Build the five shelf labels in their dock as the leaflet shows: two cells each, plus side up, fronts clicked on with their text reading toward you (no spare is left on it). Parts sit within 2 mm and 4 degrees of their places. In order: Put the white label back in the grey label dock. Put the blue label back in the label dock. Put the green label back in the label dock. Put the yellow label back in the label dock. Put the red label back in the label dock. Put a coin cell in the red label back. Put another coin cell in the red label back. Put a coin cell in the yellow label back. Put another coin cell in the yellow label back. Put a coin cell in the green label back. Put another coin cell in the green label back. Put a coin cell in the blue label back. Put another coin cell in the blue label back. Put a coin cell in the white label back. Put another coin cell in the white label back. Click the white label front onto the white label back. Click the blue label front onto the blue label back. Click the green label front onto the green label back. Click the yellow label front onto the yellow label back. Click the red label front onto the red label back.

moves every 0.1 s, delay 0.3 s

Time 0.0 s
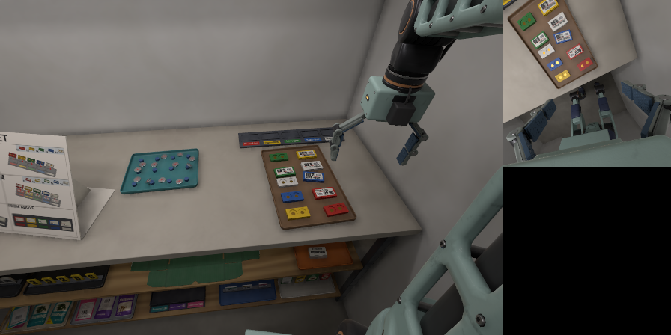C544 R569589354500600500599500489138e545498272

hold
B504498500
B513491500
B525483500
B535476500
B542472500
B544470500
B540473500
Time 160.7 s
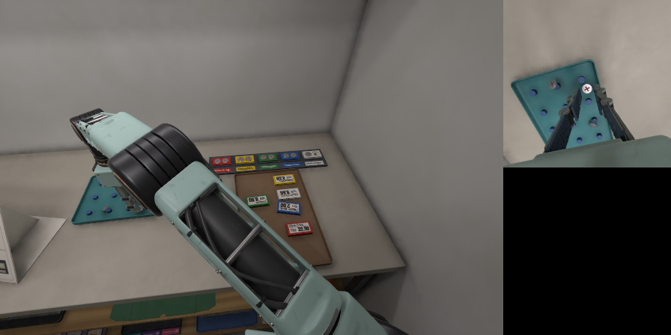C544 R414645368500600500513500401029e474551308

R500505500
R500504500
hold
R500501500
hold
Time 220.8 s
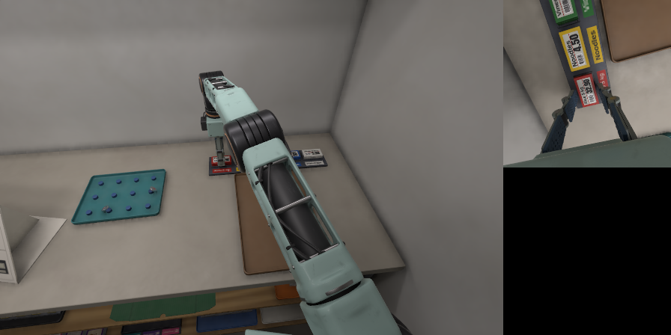C544 R476643420500600500511500401047e504562337

R504469466499500500540
R505475464500500500540
R503482468500500500540
R502489476499500499540
R502494486499500499540
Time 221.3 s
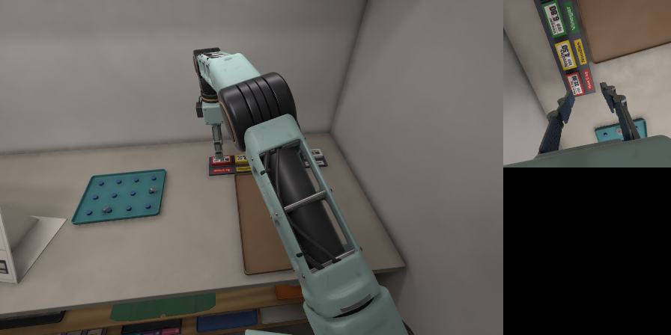C544 R477624408500600500511500401069e505539326

R501498495499500500527
hold
hold
hold
hold
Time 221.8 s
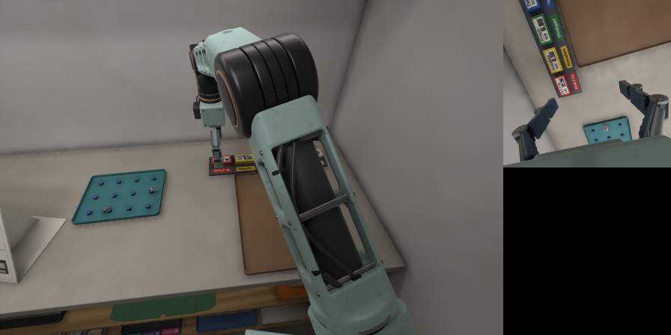C544 R478618397500600501511501401137e507527316

hold
hold
hold
hold
hold
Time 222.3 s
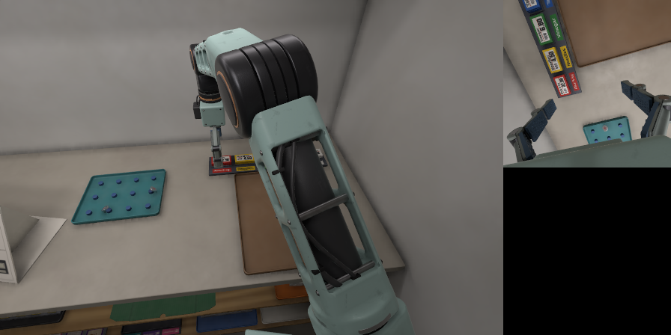C544 R478619397500600500511500401137e507527317

hold
hold
hold
hold
hold
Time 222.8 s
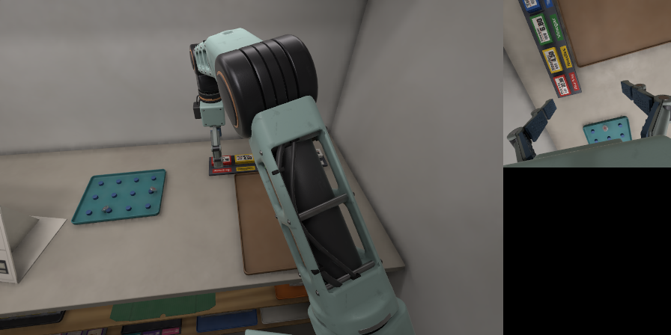C544 R478619397500600500511500401137e507527317

done
